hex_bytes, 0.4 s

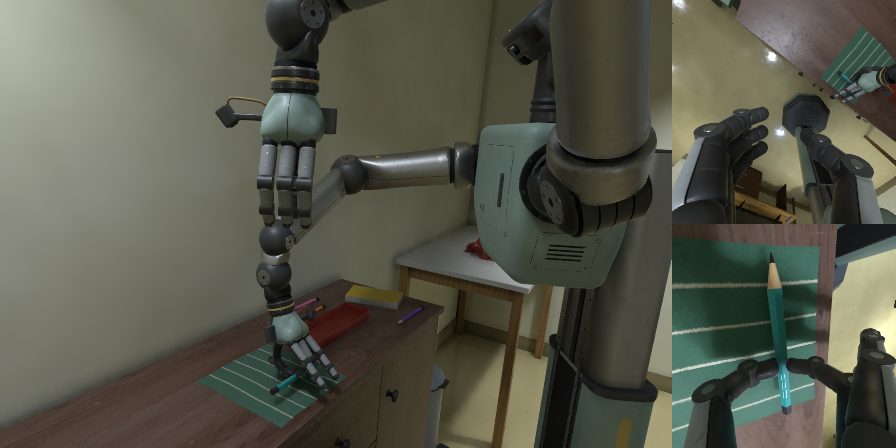R -57 530 871, 26 95 -18, 78 -32 -54, 7, tips 0 -14 129, 23 89 140, 0 10 130, -23 89 140. L -53 104 567, 0 100 0, 7 0 100, 36, tips 0 28 145, 23 -26 147, 0 -26 147, -23 -26 147. Base. Camera 1359, 1 21 98, 100 -5 0

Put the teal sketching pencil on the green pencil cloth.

7F77F881E800800800FFF800800800800800800800800800800800800800800800800800800B51800800800800800800800800800800800800800800800
